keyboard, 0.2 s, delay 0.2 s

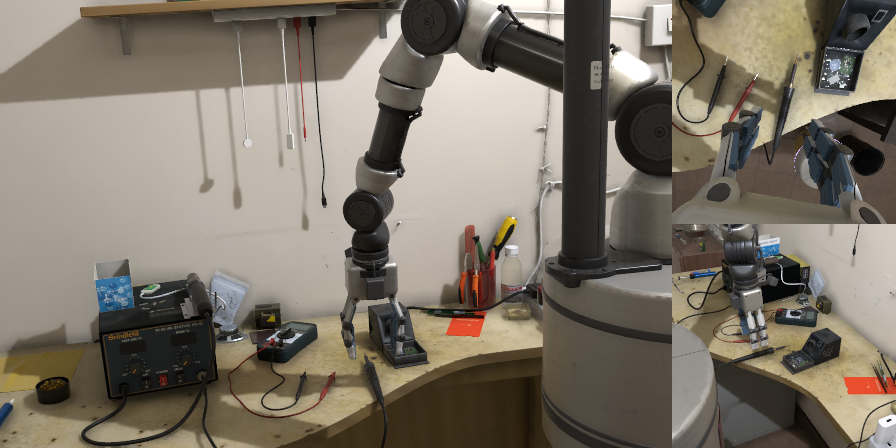R 34 547 1298, -1 99 10, 99 0 12, 69. Camera 1393, -1 24 97, 100 6 0

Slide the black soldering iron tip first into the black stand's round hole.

> a1 f21 w2 x33
